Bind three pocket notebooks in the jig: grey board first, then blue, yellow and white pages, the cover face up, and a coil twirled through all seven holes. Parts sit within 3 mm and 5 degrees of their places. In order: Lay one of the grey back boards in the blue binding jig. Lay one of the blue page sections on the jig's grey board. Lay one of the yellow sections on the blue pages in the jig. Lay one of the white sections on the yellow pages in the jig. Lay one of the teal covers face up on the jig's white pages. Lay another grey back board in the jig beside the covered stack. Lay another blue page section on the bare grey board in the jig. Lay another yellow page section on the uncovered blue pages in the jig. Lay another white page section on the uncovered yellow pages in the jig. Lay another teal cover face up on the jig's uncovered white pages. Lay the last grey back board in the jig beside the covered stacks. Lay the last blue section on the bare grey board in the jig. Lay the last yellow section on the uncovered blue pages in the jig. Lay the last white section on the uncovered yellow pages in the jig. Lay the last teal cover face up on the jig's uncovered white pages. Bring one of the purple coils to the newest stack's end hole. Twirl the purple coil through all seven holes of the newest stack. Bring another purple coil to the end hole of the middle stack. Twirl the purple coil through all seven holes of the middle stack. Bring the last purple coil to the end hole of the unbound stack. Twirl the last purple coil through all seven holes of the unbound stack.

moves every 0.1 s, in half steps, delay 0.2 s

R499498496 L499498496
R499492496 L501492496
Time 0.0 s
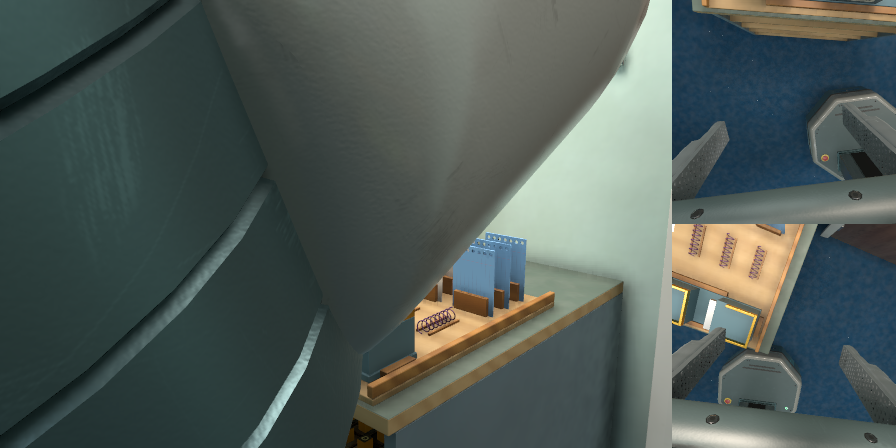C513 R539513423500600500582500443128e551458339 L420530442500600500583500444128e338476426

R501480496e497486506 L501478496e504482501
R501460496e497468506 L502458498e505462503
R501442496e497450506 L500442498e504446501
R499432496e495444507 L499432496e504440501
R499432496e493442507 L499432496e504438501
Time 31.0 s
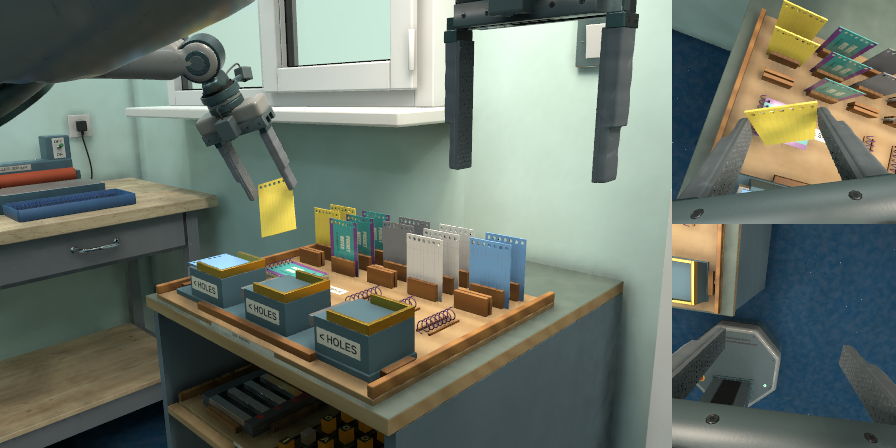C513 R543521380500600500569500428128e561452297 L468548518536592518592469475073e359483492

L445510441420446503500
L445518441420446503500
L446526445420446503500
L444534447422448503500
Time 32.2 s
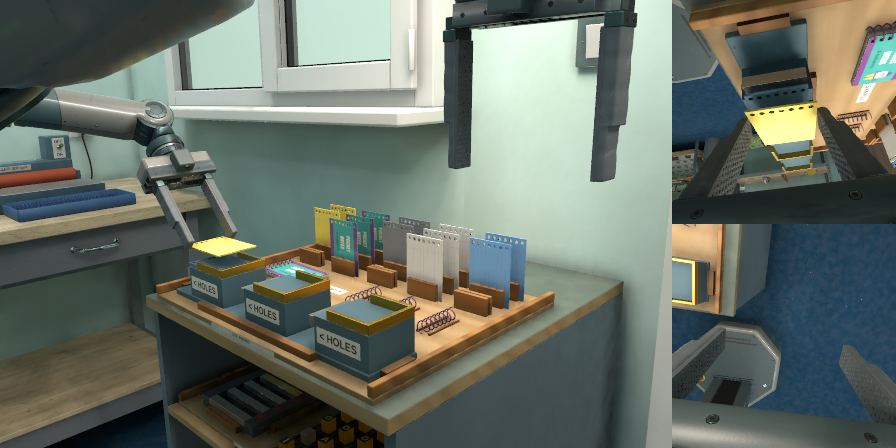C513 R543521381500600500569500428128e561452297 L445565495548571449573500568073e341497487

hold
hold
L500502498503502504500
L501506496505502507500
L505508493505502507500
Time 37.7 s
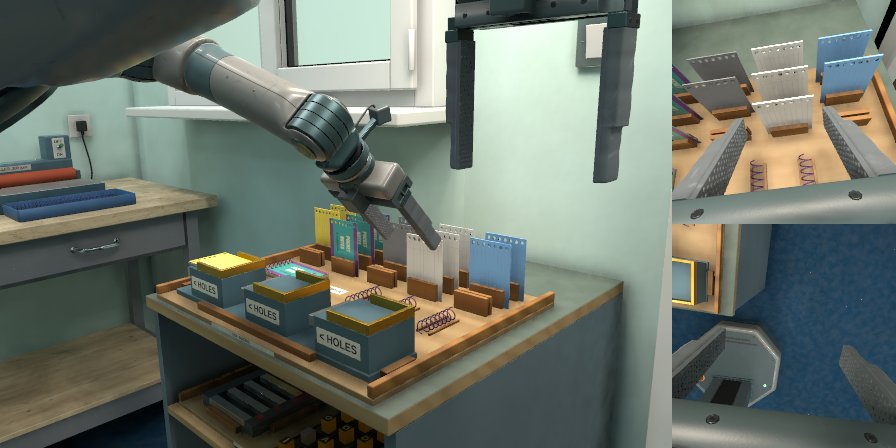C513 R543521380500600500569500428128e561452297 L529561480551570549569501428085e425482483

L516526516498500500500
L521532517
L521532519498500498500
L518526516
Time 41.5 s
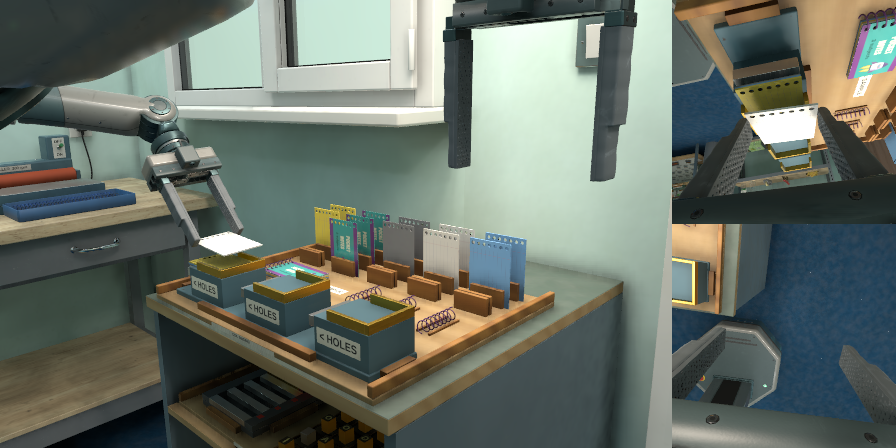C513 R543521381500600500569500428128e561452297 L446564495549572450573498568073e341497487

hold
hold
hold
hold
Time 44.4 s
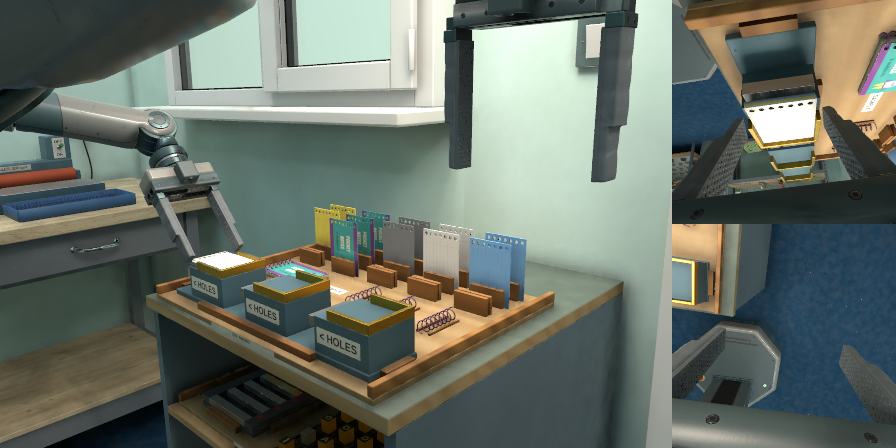C513 R543521380500600500569500428128e561452297 L447569493546574451572500569085e342498488

L512418512522516501500
L530422516540530498500
L549444517558544498500e557462520
L563470517568552497500e570464521
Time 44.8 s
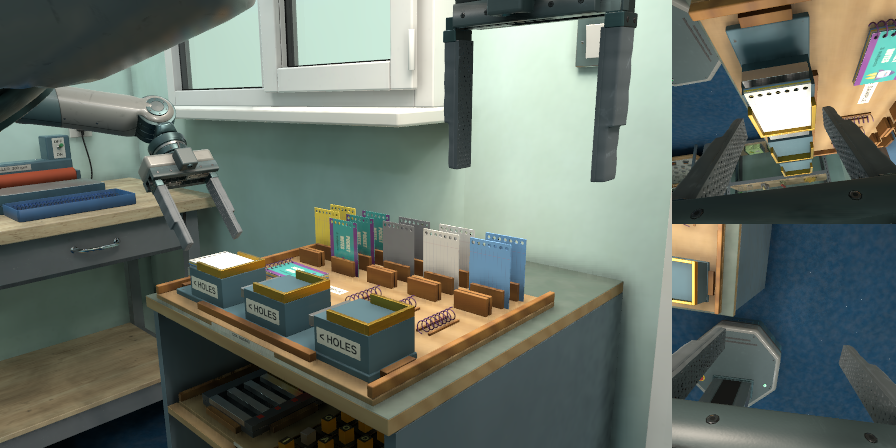C513 R543521381500600500569500428128e561452297 L447560495544577454575496566085e343494488

L569486519574556498500e575464520
L571492520576556497500
L573492520578558497500
L575492520578558495500
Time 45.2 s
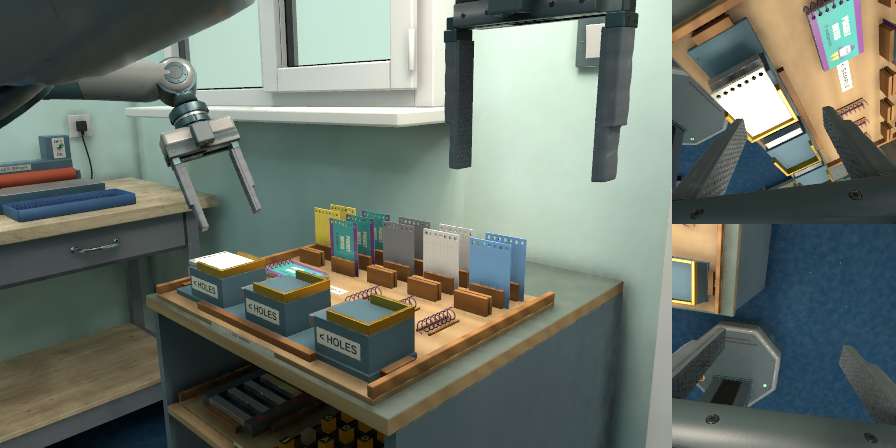C513 R543521380500600500569500428128e561452297 L457555498535590474590476537085e353488491

L578492522578558495500
L578494523578558495500
L580496525578558497500
L582500527578558497500e561492506
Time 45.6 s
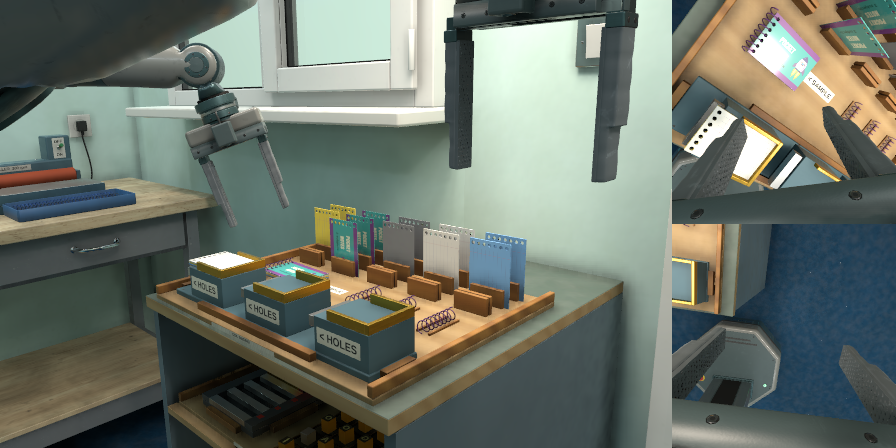C513 R543521380500600500569500428128e561452297 L471555502533594507594468488085e363485493

L585504529578558495500
L585508533578558495500
L588514536578558495500
L580522535566548495500
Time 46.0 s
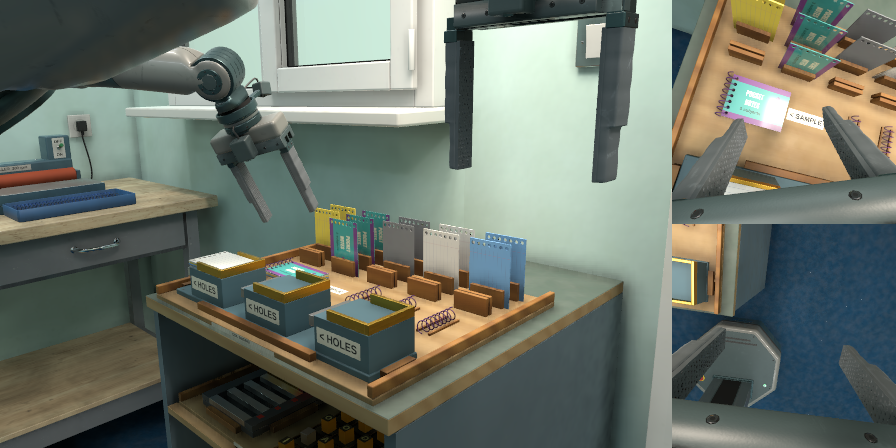C513 R543521380500600500569500428128e561452297 L482555507539586531585479452085e373485494

L565532533546532496500
L544530528
L523520517510508499500
L507508507504502499500
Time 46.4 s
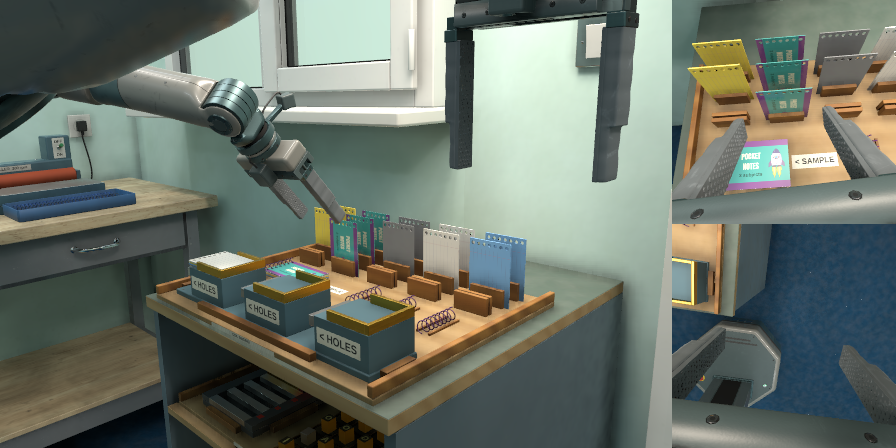C513 R543521380500600500569500428128e561452297 L495559513550572547570498429085e380491494

hold
hold
hold
hold
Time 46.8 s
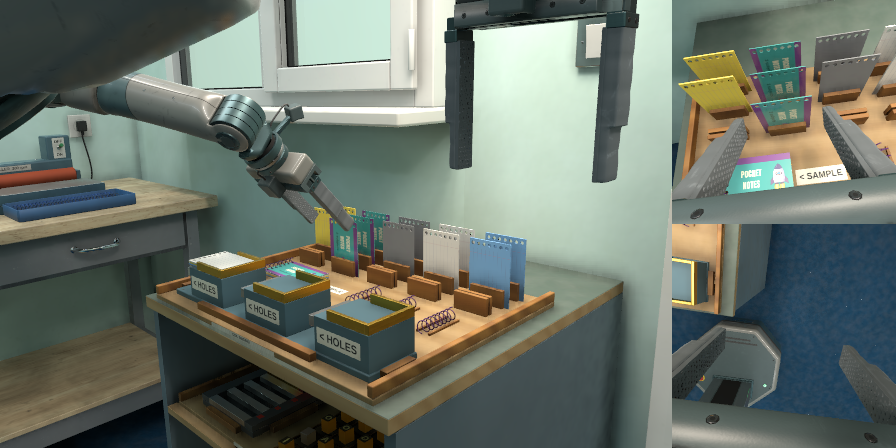C513 R543521380500600500569500428128e561452297 L497561514552571548569500427085e380492494

hold
L498498500
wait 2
Re503494506 L503506506
L510514511
L517524518502500500500
L521532519
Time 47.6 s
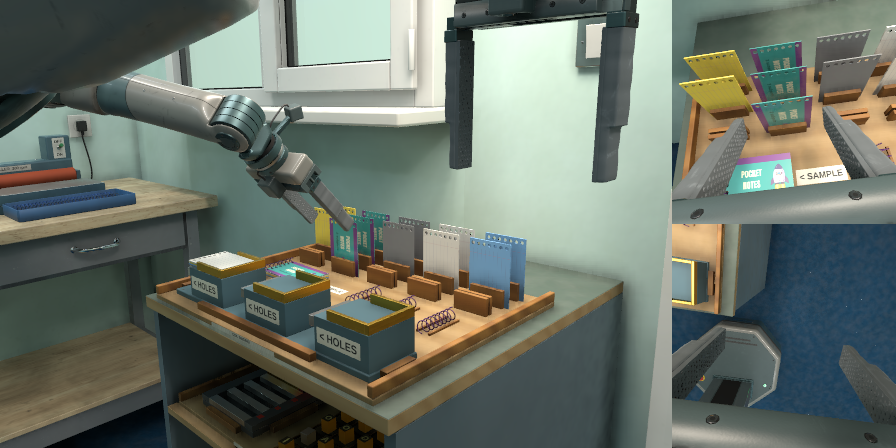C513 R543521380500600500569500428128e561451297 L497562515552571548569500427085e381492494

L521532519502500498500
L518524516502500498500
L510516511
hold
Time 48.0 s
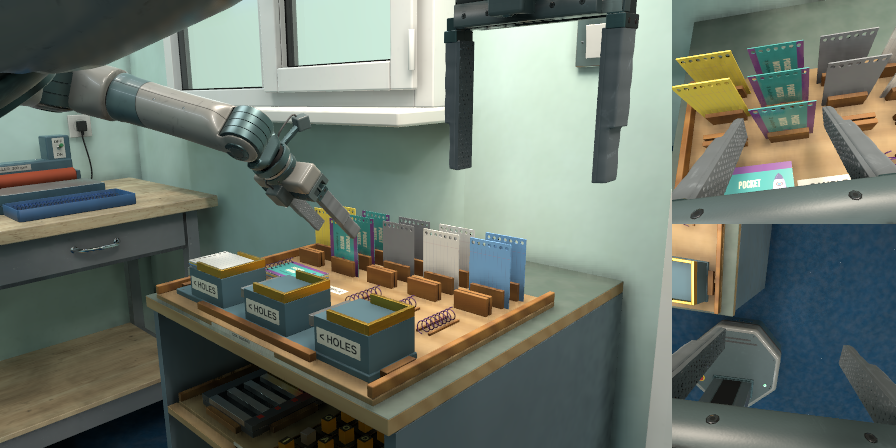C513 R543521380500600500569500428128e561451297 L500567518552570549569500427085e384495494

hold
hold
L500498498502500500486
hold
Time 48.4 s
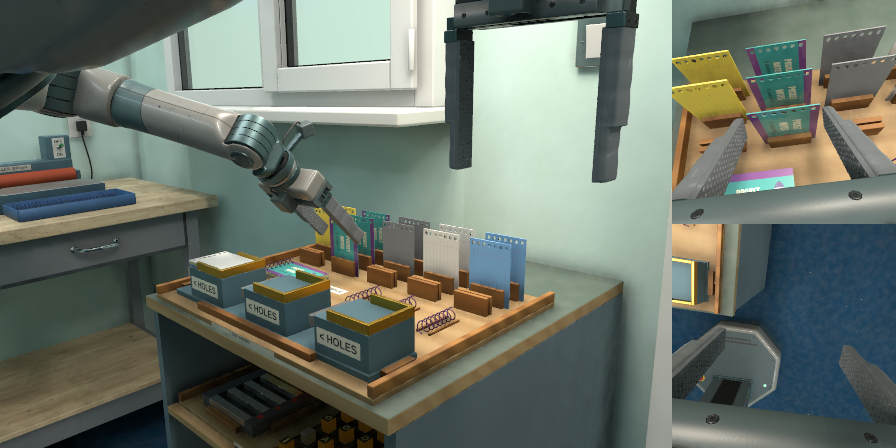C513 R543521380500600500569500428128e561451297 L501568519552570549569500427085e385496494

hold
hold
L498494498
L498478498
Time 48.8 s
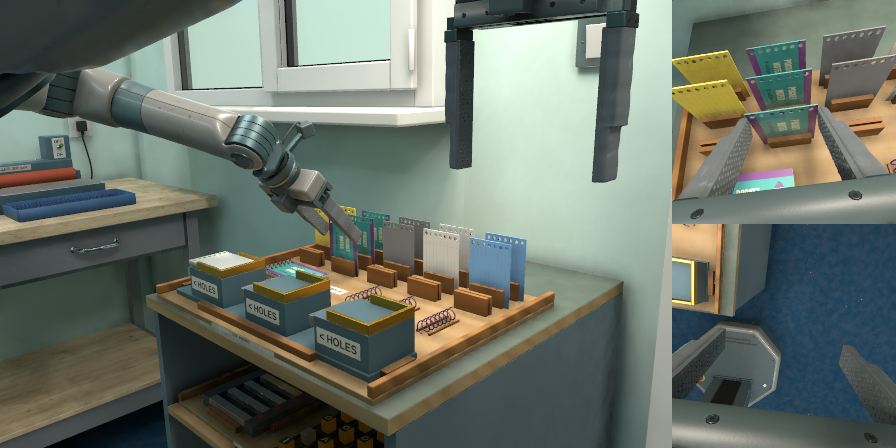C513 R543521380500600500569500428128e561451297 L501568519552569550569500427073e385496494

L498456498
L498434498498500500500e498460502
L493422493494496501500e494450501
Re503504504 L473422480480486501500e486446500
L450428460462474501500
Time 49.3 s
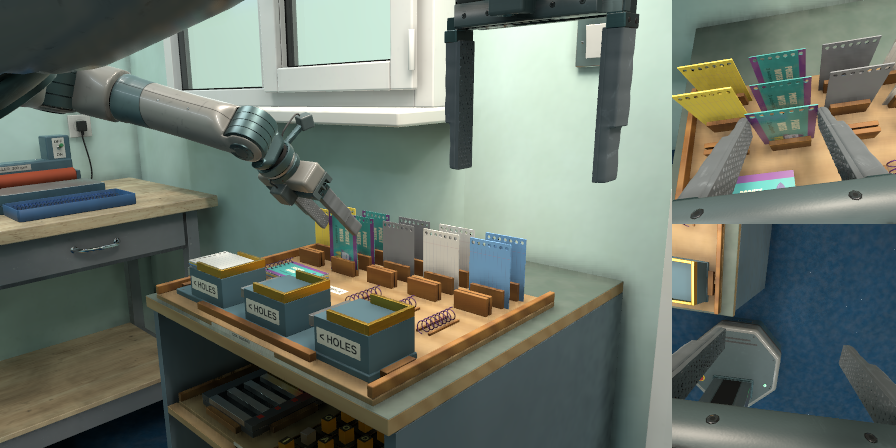C513 R543521380500600500569500428128e561451297 L501562519552570549569500427073e384491494

L428440447444462502500
L415452439432452503500
L409466442426448504500
L410480446422446505500e453486498
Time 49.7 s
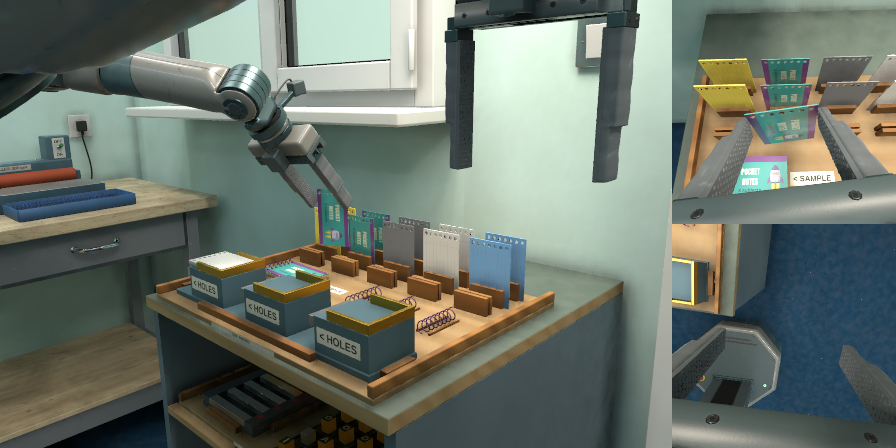C513 R543521380500600500569500428128e561451297 L494551514545579541578486440073e378483494

L411490456420446503500e447494497
L414496461420446503500
L416504465420444503500
L417508469420444503500
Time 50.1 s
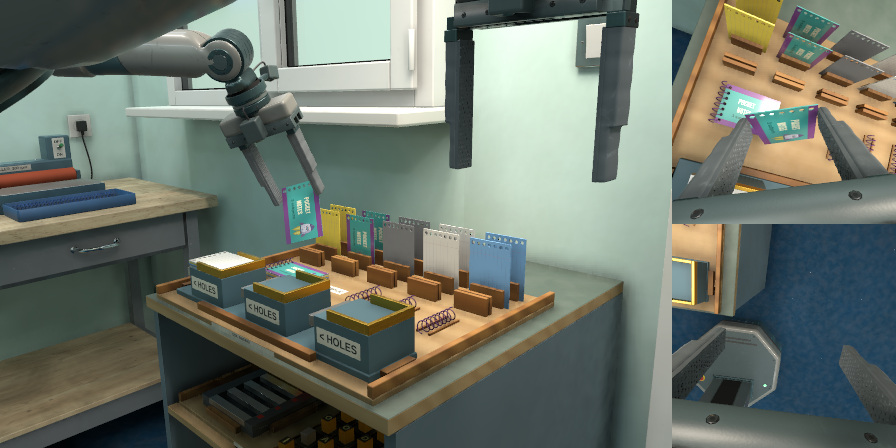C513 R543521380500600500569500428128e561451297 L479548506536592516592469475073e369482493

L417516471422446503500
L418522473422446503500
L416532475422446503500
L416538477422446503500
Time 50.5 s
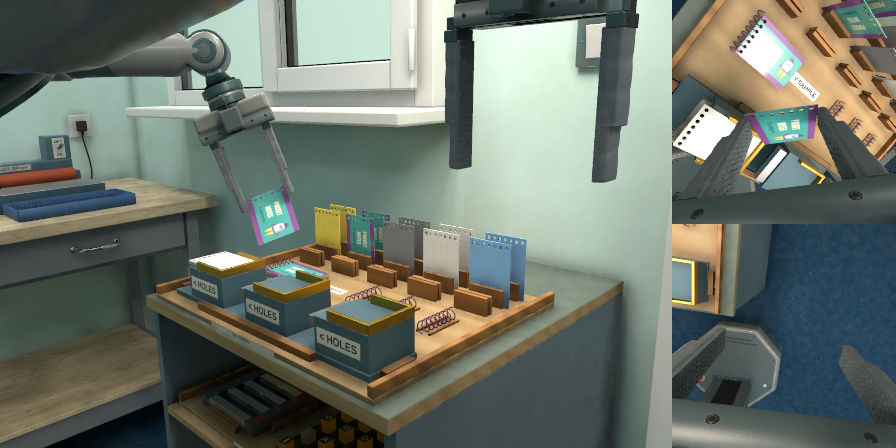C513 R543521380500600500569500428128e561451297 L466550501535593485593468518073e358486492

L414550480424448503500
L417560481430452504500
L429562484444462502500
L448554487462474501500
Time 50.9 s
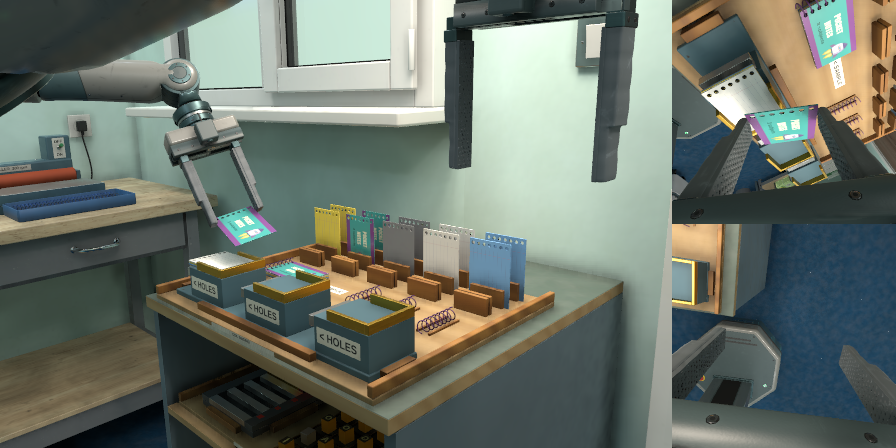C513 R543521380500600500569500428128e561451297 L453557497542581459582486555073e346494489

L468534490480486501500
Le496502499
hold
L499500496
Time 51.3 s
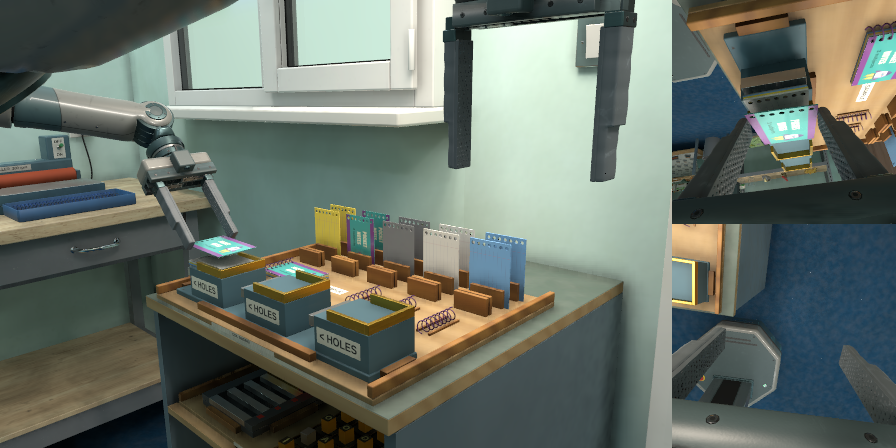C513 R543521381500600500569500428128e561451297 L445565496548571449573499568073e341498487

L500498498500500500500
hold
hold
L499502494505500505500
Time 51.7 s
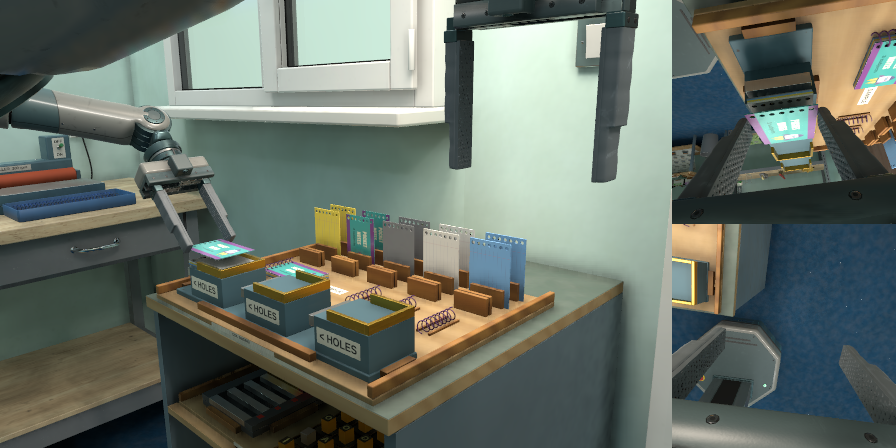C513 R543521380500600500569500428128e561451297 L444566496549571449573500569073e341497487

L501504494507498509500
L505506489509498509500
L507508489
L510508486
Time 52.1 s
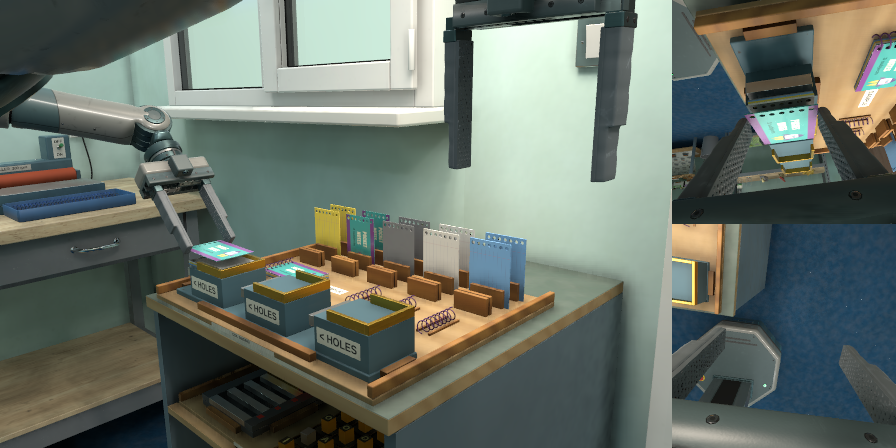C513 R543521381500600500569500428128e561451297 L444566495547573450573500569073e341496487

L510508486
L509506489
L507504491
hold
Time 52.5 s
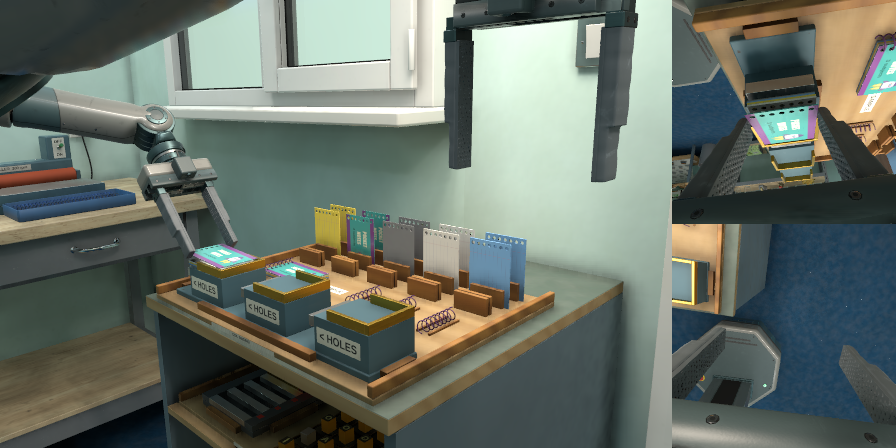C513 R543521380500600500569500428128e561451297 L446568494546575452572500569073e342497487

hold
hold
hold
hold
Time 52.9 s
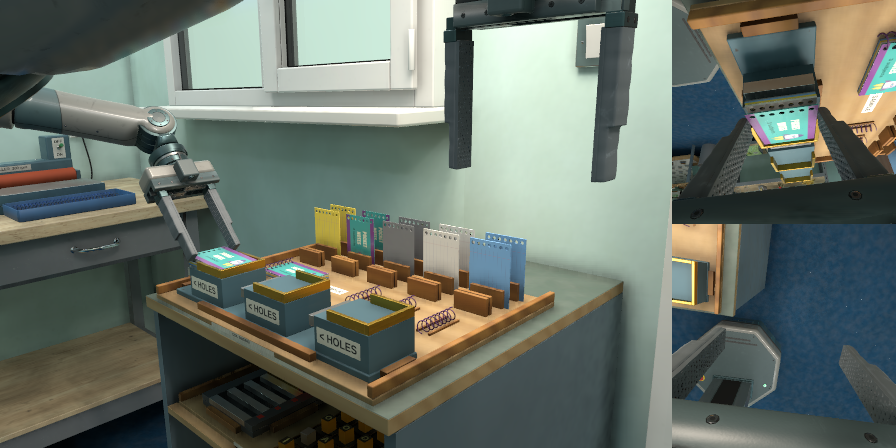C513 R543521380500600500569500428128e561451297 L447569493546575452572500569073e342497488

L499498496500500500512
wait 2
L500498498
L500494498
L496476501
L499452504502502500500
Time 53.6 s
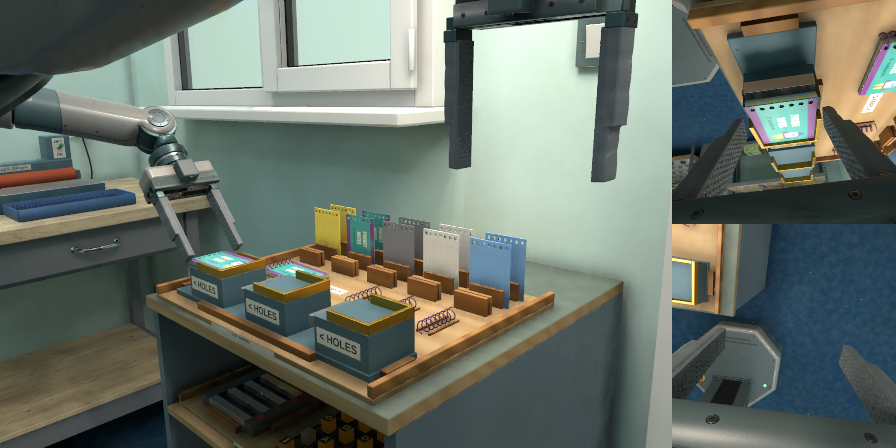C513 R543521380500600500569500428128e561451297 L447569493546575452572500569085e342497488

L513426506514512500500
L535416507530522500500
L565434503548538499500
L589460502564548497500e591462528
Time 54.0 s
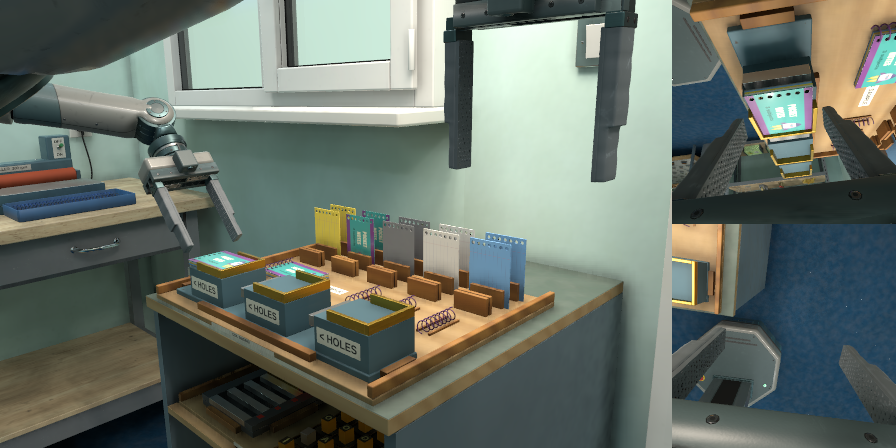C513 R543521381500600500569500428128e561451297 L447562494544577453574498567085e343494488

L605482500572556498500e605464526
L611492501576558497500e614460523
L611494501578558497500e618464518
L613492502578558497500
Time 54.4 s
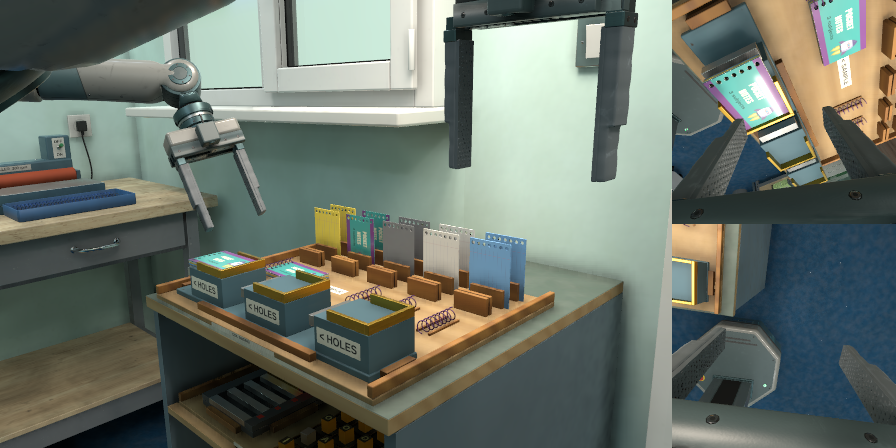C513 R543521381500600500569500428128e561451297 L461555495535589471589479541085e358488492

L616492504578558495500
L618494506578558495500
L620496510578560495500
L623498511578560495500
